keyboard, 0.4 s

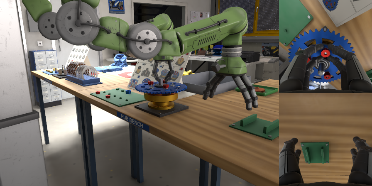R 293 222 731, 0 100 0, -60 0 80, 126, tips 19 -81 143, 18 80 143, -18 81 143, -18 -81 143. L 106 207 1061, 0 100 0, 100 1 -7, 10, tips 19 13 147, 18 -13 147, -18 -13 147, -18 13 147. Base. Camera 1183, -1 25 97, 100 3 0

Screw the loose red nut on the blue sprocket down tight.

L> d1 r2 i1 q51
